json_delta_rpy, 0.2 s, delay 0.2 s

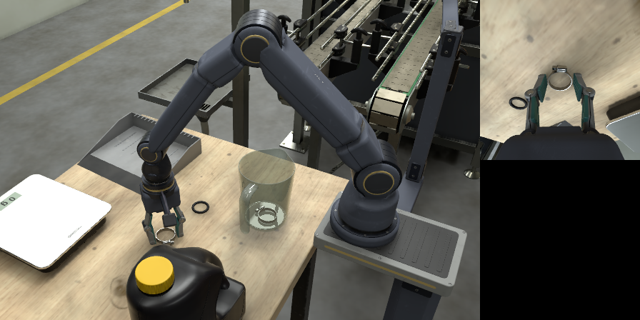R 488 152 16, 0 0 -100, 64 77 0, 48. Camera -18 732 782, 39 -70 -60, -88 -48 0

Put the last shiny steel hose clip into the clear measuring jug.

{"arm": {"grip": 0.36}}
